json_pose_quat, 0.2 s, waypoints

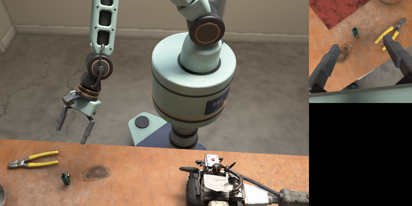R 21 -570 178, 14 -67 -73, -91 -37 17, 80. Camera 574 -708 911, -49 43 -76, 66 75 0
{"arm": {"position": [0.021, -0.570, 0.178], "rotation": [0.264, 0.789, -0.493, 0.253], "gripper": 0.080}}

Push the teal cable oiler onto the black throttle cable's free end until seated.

{"arm": {"position": [0.019, -0.594, 0.135], "rotation": [0.199, 0.838, -0.420, 0.285]}}
